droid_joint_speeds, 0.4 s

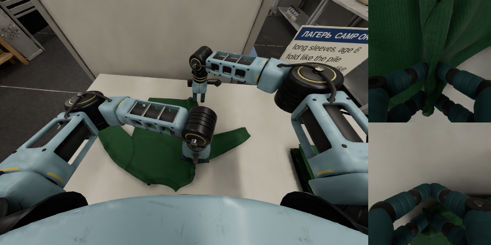R joints 90 15 -100 68 -91 81 59, 565 -75 58, 6 -6 -100, -99 10 -7, 0, tips 19 -4 131, 19 5 132, -19 8 129, -19 -8 129. L joints 73 11 -86 122 -104 98 13, 263 -40 74, 0 -2 -100, -10 -99 2, 0, tips 18 10 129, 19 -6 127, -19 -8 128, -19 8 128. Torso joints 641. Base. Head 0 57. Camera 124 -1 527, 54 0 -84, 0 -100 0

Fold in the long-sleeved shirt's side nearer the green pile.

[0.03, -0.31, -0.07, -0.23, -0.08, 0.11, 0.07, 1.00, 0.000, 0.000, 0.000, 0.000, 0.000, 0.000, 0.000, 0.000, 0.000, 0.000, 0.000, 0.000, 0.04, 0.32, 0.02, 0.25, 0.04, -0.11, -0.07, 1.00, 0.000, 0.000, 0.000, 0.000, 0.000, 0.000, 0.000, 0.000, 0.000, 0.000, 0.000, 0.000, 0.000, 0.000, 0.000, 0.000, 0.00, 0.00]
